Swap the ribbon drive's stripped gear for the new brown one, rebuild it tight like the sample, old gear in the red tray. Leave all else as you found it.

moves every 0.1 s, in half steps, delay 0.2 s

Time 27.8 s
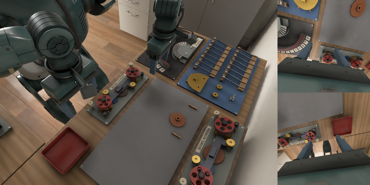C554 R469604318500600500444500417074e406546275 L521615365501600500443500418069e538569437

R523550550e560502518 L431514511
R517536535 L448510507
R509518518 L472506503
R504506507
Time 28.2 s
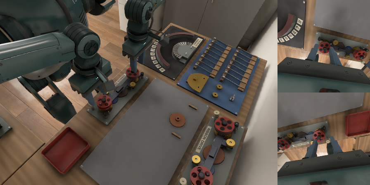C554 R475618332499600500444500417034e423546280 L502619368501600500443500418029e538569432

L500500500
hold
hold
hold
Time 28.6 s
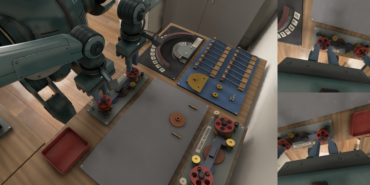C554 R476620334500600500444500417026e425546281 L499620368501600500443500418026e538569432

hold
R502512501 L500516500e500500500
R505524505 L500530502500502502500
R503532505502500500500 L502532501
R500530502 L500524502
